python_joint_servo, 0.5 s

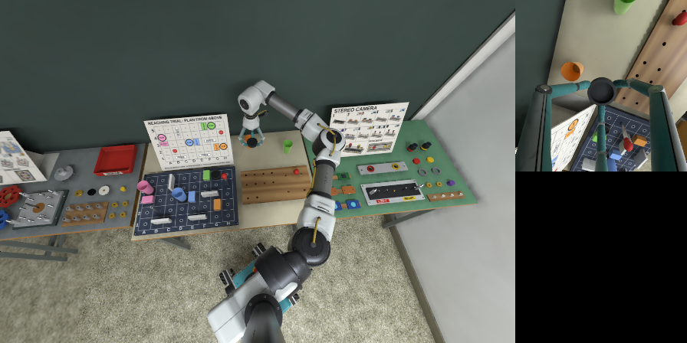R joints 93 59 -83 75 -92 97 53, 594 -395 166, 0 -1 -100, -80 60 -1, 51, tips 0 -30 199, 28 17 199, -28 17 199. Torso joints 344. Base. Head -36 62. Camera 66 -49 1030, 38 -27 -89, -59 -81 0
arm.servo_j([1.624, 1.028, -1.451, 1.304, -1.614, 1.693, 0.918])
arm.gripper.move(0.051)
arm.move_thumb(0.000, -0.030, 0.199)
arm.move_index(0.028, 0.017, 0.199)
arm.move_middle(-0.028, 0.017, 0.199)
torso.move(0.344)
base.move(0.000, 0.000, 0.000)
head.move(-0.631, 1.084)

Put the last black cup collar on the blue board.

arm.servo_j([1.622, 0.959, -1.460, 1.628, -1.561, 1.690, 1.033])
arm.gripper.move(0.036)
arm.move_thumb(0.000, -0.015, 0.195)
arm.move_index(0.007, 0.004, 0.192)
arm.move_middle(-0.007, 0.004, 0.193)
head.move(-0.628, 1.084)
